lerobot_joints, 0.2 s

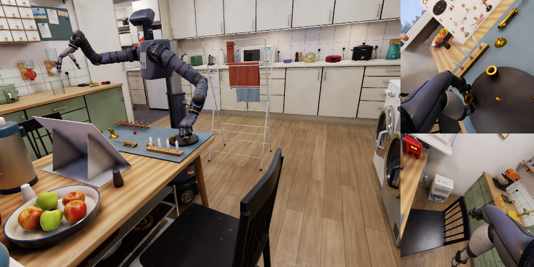R joints 85 19 -57 90 50 -103 55, 608 -60 1187, 0 0 -100, 100 0 0, 96, tips 15 -12 123, 21 106 124, 4 106 125, -13 107 122, -28 104 102. L joints -43 35 58 80 80 -56 -48, 178 695 800, -1 1 -100, -97 -25 0, 17, tips 15 -28 124, 25 -61 126, 6 -60 125, -10 -40 59, -21 -39 54. Torso joints 738. Base. Camera 717 1753 1270, -48 -80 -35, -84 53 -7
{"right_j1.pos": 85.1, "right_j2.pos": 18.9, "right_j3.pos": -57.0, "right_j4.pos": 90.3, "right_j5.pos": 49.7, "right_j6.pos": -103.2, "right_j7.pos": 54.8, "right_grip.pos": 100, "right_thumb_x.pos": 14.9, "right_thumb_y.pos": -12.1, "right_thumb_z.pos": 123.1, "right_index_x.pos": 21.1, "right_index_y.pos": 105.6, "right_index_z.pos": 124.2, "right_middle_x.pos": 4.0, "right_middle_y.pos": 106.3, "right_middle_z.pos": 125.3, "right_ring_x.pos": -12.5, "right_ring_y.pos": 106.7, "right_ring_z.pos": 121.6, "right_little_x.pos": -28.2, "right_little_y.pos": 104.4, "right_little_z.pos": 102.2, "left_j1.pos": -43.5, "left_j2.pos": 35.1, "left_j3.pos": 58.2, "left_j4.pos": 79.8, "left_j5.pos": 80.0, "left_j6.pos": -55.5, "left_j7.pos": -47.5, "left_grip.pos": 18, "left_thumb_x.pos": 15.1, "left_thumb_y.pos": -28.2, "left_thumb_z.pos": 124.2, "left_index_x.pos": 25.0, "left_index_y.pos": -60.7, "left_index_z.pos": 126.3, "left_middle_x.pos": 6.4, "left_middle_y.pos": -59.9, "left_middle_z.pos": 125.3, "left_ring_x.pos": -9.9, "left_ring_y.pos": -40.3, "left_ring_z.pos": 59.3, "left_little_x.pos": -21.2, "left_little_y.pos": -39.4, "left_little_z.pos": 53.7, "t1.pos": 738.4, "forward.pos": 0.0, "left.pos": 0.0, "turn_left.pos": 0.0}

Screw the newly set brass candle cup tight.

{"right_j1.pos": 85.1, "right_j2.pos": 18.9, "right_j3.pos": -57.0, "right_j4.pos": 90.5, "right_j5.pos": 49.7, "right_j6.pos": -103.3, "right_j7.pos": 54.9, "right_grip.pos": 100, "right_thumb_x.pos": 14.9, "right_thumb_y.pos": -12.0, "right_thumb_z.pos": 123.1, "right_index_x.pos": 21.1, "right_index_y.pos": 105.6, "right_index_z.pos": 124.3, "right_middle_x.pos": 3.9, "right_middle_y.pos": 106.3, "right_middle_z.pos": 125.3, "right_ring_x.pos": -12.6, "right_ring_y.pos": 106.7, "right_ring_z.pos": 121.6, "right_little_x.pos": -28.2, "right_little_y.pos": 104.3, "right_little_z.pos": 102.2, "left_j1.pos": -40.4, "left_j2.pos": 43.1, "left_j3.pos": 56.5, "left_j4.pos": 65.4, "left_j5.pos": 93.7, "left_j6.pos": -70.5, "left_j7.pos": -79.4, "left_grip.pos": 3, "left_thumb_x.pos": 15.8, "left_thumb_y.pos": -41.6, "left_thumb_z.pos": 120.8, "left_index_x.pos": 22.4, "left_index_y.pos": -49.2, "left_index_z.pos": 122.5, "left_middle_x.pos": 6.0, "left_middle_y.pos": -52.7, "left_middle_z.pos": 122.3, "left_ring_x.pos": -10.0, "left_ring_y.pos": -40.9, "left_ring_z.pos": 58.2, "left_little_x.pos": -20.7, "left_little_y.pos": -39.4, "left_little_z.pos": 53.1, "t1.pos": 738.5, "forward.pos": 0.0, "left.pos": 0.0, "turn_left.pos": 0.0}
